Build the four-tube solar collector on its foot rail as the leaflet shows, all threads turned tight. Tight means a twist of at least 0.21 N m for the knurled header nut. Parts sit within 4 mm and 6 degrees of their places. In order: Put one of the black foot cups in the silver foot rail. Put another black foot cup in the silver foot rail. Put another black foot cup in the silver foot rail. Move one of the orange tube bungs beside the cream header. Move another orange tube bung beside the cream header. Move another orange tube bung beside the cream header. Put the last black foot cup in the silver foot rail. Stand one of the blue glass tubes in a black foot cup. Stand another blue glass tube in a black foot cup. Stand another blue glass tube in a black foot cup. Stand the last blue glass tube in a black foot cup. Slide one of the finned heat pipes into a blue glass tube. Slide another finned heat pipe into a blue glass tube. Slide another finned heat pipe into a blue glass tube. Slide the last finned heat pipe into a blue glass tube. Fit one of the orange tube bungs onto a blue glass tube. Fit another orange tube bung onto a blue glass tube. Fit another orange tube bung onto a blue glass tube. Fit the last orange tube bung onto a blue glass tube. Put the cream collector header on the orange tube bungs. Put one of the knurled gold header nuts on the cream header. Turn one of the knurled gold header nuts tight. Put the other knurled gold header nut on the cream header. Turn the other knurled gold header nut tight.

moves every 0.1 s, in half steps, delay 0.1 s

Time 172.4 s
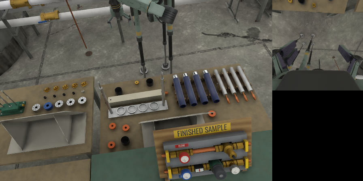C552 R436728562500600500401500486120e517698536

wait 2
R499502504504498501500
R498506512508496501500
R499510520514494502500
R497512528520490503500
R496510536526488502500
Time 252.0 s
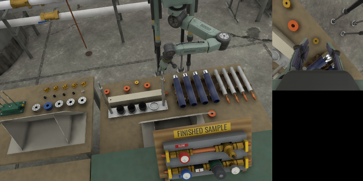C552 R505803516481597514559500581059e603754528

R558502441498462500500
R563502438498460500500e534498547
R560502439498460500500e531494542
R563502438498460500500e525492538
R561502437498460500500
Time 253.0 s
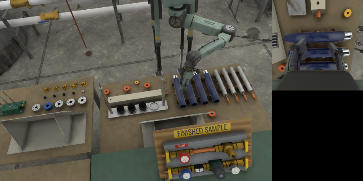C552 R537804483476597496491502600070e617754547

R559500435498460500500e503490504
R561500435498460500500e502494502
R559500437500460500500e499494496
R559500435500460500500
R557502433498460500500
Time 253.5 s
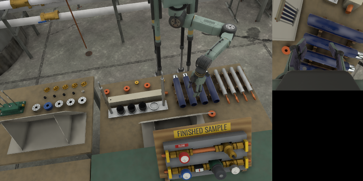C552 R553804467479597488456501590070e617753548

R557502433498460500500
R553502434498460502500
R551504434496460501500e489494478
R549504434496460499500
R549504432496460499500
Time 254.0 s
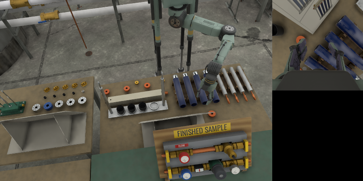C552 R567804449484597480427502568070e615753544

R545506433496460501500
R543508433496460501500
R539508432496460501500e476492465
R537508430496460501500
R538508428496460501500
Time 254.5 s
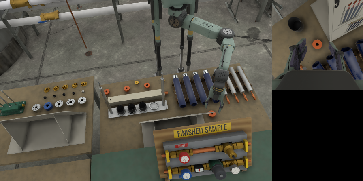C552 R579806431491596473407501538070e610752536

R535510430494460501500
R533512432494460501500
R531512431494462501500
R528510437494464501500
R521508448496470499500e457492462
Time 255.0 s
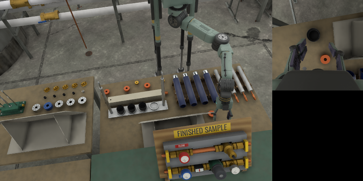C552 R588809413499595468400500503070e600753524

R515504464496480499500
R507502479496490499500
R503502492498496500500
hold
hold
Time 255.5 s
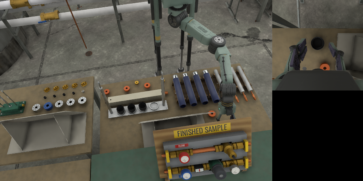C552 R591810407503594466401500490070e592752518

hold
R500522502
R500542502
R500552500
R500546500
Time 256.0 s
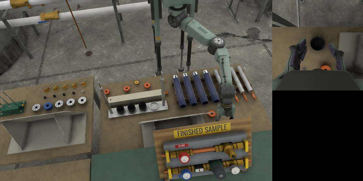C552 R591816407503594466401500490070e592754518

R500538500
R500530500
R498518500
hold
hold
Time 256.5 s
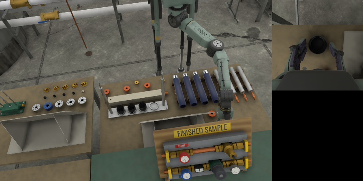C552 R591824407503594466400500490070e591759518

R500500500500500500474
R500500500
hold
hold
hold
hold
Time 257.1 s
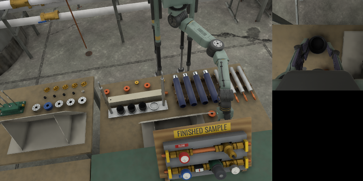C552 R591823407503594466400500490054e591759518

hold
hold
hold
hold
R499464506e514476504
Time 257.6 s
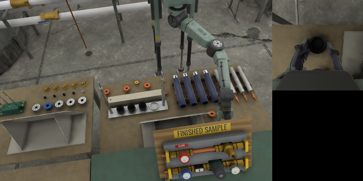C552 R591823407503594466400500490053e591759518

R496430514
R487408535502502500500
R477414555502504500500
R468424573502504498500e559464554
R459436583504504499500e554468553
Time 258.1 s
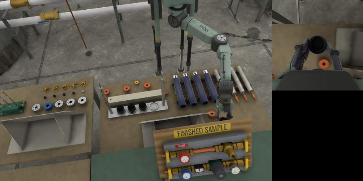C552 R588808414503594466400500491053e599752524

R446452586e542474548
R433466584e535480541
R421482576502498500500
R412494575502496498500
R408498571500496498500
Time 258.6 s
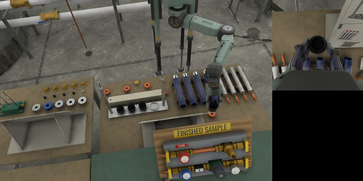C552 R574796435504594467400502492053e610745536

R411500567500496498500
R409500567500494500500e495494493
R406500568500494500500e488490484
R411500567500494498500e484492480
R411502567500496498500e481496473
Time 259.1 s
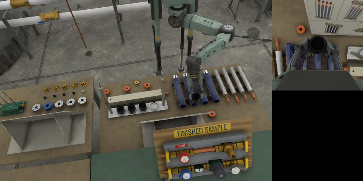C552 R550795453508594467401504487053e610744535

R406500568500496500500e472496466
R409500567500494500500e469498462
R409500567500494498500e458496452
R409500567500494498500e450492449
R411500567500494498500
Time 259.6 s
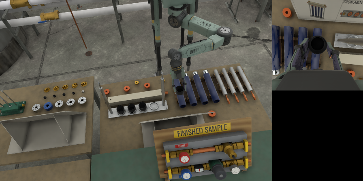C552 R526795471511593466402505482053e602743526

R411500567498494498500e435490443
R409498567e423460444
R409500567500496500500e414458446
R408506557500494500500e404456449
R410508537500494500500e403462455
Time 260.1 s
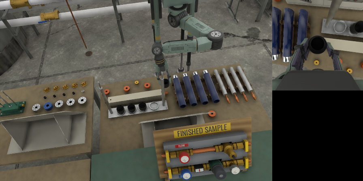C552 R503795488514593465403507478053e584736512

R421516500500496502500e420482465
R442524464501496504500e446508479
R463532429501498506500
R480534407501500508500
R490534394499500508500e501528496
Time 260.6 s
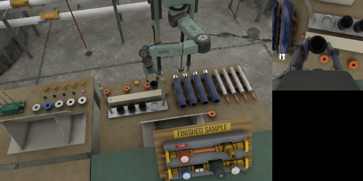C552 R485800485515593467404506473053e565734504

R496534395499500508500e500536498
R498534411499500506500e497542496
R499536431e498536498
R501534460497500504500
R502536482
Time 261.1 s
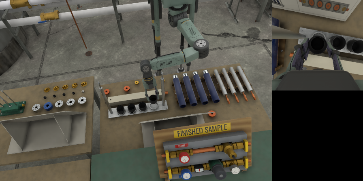C552 R482809462510594468404501473053e564743503

R503524494
R502512498500500500500
hold
hold
hold
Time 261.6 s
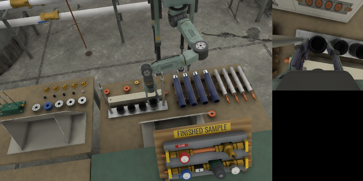C552 R483815460509594467404500473053e564746503

hold
R500502498
R500506498502500500500
R500510498504500501500
R500512498504500501500
R500512498
R502512500
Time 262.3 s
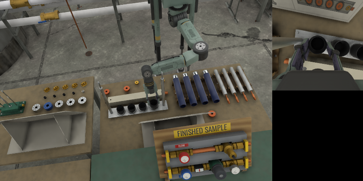C552 R483816459509595469404500473053e564747503

R502512500
R500512500
R500512500
R500510500
R500506500
